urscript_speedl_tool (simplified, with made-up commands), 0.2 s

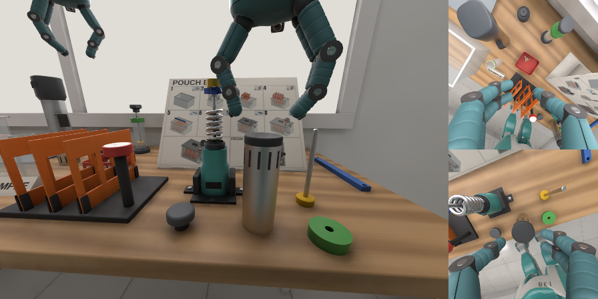R 49 -6 187, 0 100 0, 94 0 -34, 56, tips 0 -37 145, 12 36 146, -12 36 146. L -347 -137 399, 1 100 0, 85 -1 53, 32, tips 0 25 146, 12 -24 147, -12 -24 146. Base. Camera 166, 0 26 97, 100 0 0

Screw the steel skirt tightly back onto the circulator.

right: speedl(in_tool([0.002, 0.000, 0.014, -0.01, 0.00, -0.17]), a=5)
right: rq_move(140)
right: set_thumb([0.000, 0.000, 0.000])
right: set_index([0.000, 0.000, 0.000])
right: set_middle([0.000, 0.000, 0.000])
left: speedl(in_tool([0.000, 0.000, 0.000, 0.00, 0.00, 0.00]), a=5)
left: rq_move(189)
left: set_thumb([0.000, 0.000, 0.000])
left: set_index([0.000, 0.000, 0.000])
left: set_middle([0.000, 0.000, 0.000])
set_base([0.000, 0.000, 0.00])
